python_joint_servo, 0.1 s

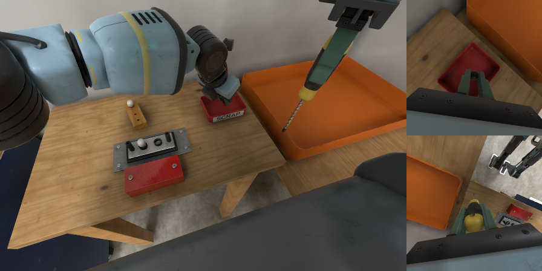R joints 148 57 -79 120 124 -112 -145, 362 -263 259, -2 -1 -100, -59 81 0, 31. L joints 131 -11 -108 65 102 -50 16, 555 -203 51, 23 -40 -89, -87 -50 0, 17. Torso joints 369. Base. Camera 198 -22 400, 56 -17 -81, -30 -96 0
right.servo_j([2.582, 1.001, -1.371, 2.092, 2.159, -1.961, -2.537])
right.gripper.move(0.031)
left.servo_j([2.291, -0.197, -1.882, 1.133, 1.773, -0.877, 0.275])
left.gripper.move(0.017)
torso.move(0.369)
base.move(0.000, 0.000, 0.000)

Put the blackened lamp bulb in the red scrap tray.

right.gripper.move(0.000)
left.servo_j([2.262, -0.197, -1.896, 1.134, 1.748, -0.854, 0.284])
left.gripper.move(0.000)
